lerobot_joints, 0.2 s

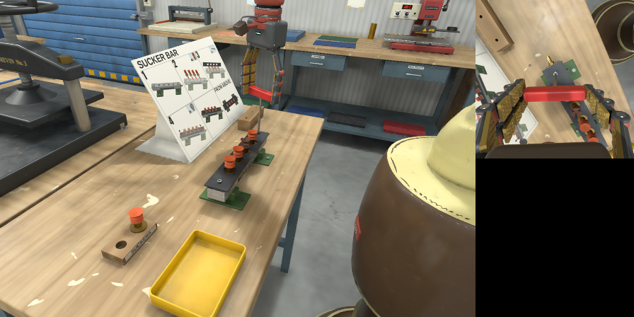R joints 24 2 29 104 0 44 102, 480 -196 186, 2 -1 -100, -81 58 -2, 89. Torso joints 256. Camera 368 554 445, 19 -83 -53, -97 -24 2
{"j1.pos": 23.5, "j2.pos": 1.5, "j3.pos": 28.7, "j4.pos": 103.8, "j5.pos": -0.3, "j6.pos": 44.4, "j7.pos": 102.4, "grip.pos": 67, "t1.pos": 256.1}

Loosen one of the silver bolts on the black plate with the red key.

{"j1.pos": 23.5, "j2.pos": 1.7, "j3.pos": 28.8, "j4.pos": 103.5, "j5.pos": -0.8, "j6.pos": 44.5, "j7.pos": 134.8, "grip.pos": 58, "t1.pos": 256.1}
